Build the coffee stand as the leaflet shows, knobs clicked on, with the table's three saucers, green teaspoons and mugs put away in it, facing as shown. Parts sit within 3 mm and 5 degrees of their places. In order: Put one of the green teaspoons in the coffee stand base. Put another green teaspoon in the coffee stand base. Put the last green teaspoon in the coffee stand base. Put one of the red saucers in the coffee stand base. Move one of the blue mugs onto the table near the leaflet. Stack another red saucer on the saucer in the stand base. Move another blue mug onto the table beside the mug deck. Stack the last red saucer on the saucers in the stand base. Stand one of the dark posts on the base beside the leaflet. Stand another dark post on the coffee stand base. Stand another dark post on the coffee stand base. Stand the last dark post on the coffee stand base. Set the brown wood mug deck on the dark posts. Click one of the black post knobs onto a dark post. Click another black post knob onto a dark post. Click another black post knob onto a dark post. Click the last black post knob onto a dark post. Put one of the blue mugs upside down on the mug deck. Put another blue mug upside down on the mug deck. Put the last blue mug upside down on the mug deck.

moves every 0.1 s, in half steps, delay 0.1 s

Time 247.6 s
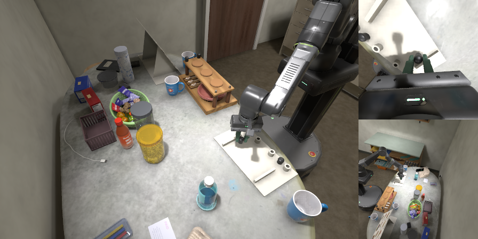C547 R557668383500600500401500514023e610539416

R465450613500526500500
R465452613502526500500
R465452615502528500500
R465452615502528500500
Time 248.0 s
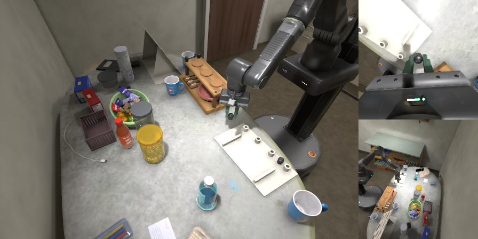C547 R549658408500600500406500534023e607529432

R465454613500526500500
R466460609500526500500
R470468601502524500500
R480490572502516500500
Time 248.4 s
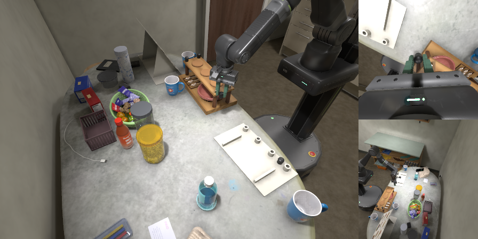C547 R542648432500600500415500553023e604523447

R489508539502510500500
R495510516
R500502504500502502500
R502498500
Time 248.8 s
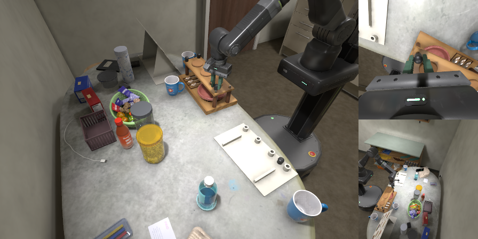C547 R539649440500600501419500559023e603524449

R502498500
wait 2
R502500500
R504500498
hold
